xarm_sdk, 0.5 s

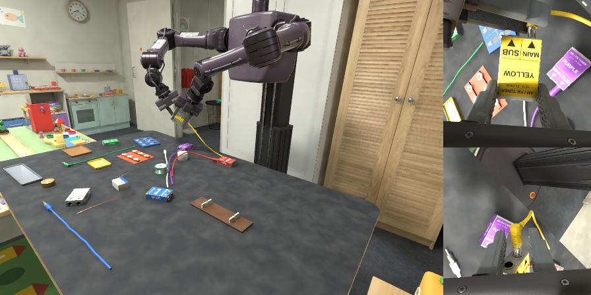R 360 -176 145, -47 23 -85, -76 38 52, 26. L 402 -102 152, 28 -53 -80, -76 39 -52, 44. Base. Camera 863 862 402, -56 -76 -33, -81 58 3
right.set_servo_cartesian([360.4, -176.0, 145.2, 148.5, 0.0, -116.4])
right.set_gripper_position(202)
left.set_servo_cartesian([401.8, -102.3, 151.9, -147.0, -16.9, -127.9])
left.set_gripper_position(343)
base.move(0.0, 0.0, 0.0)

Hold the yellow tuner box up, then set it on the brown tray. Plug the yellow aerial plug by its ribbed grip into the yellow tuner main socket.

right.set_servo_cartesian([359.3, -181.2, 145.2, 139.5, 0.3, -116.4])
right.set_gripper_position(1)
left.set_servo_cartesian([400.2, -100.9, 152.6, -137.3, -14.9, -130.5])
left.set_gripper_position(268)
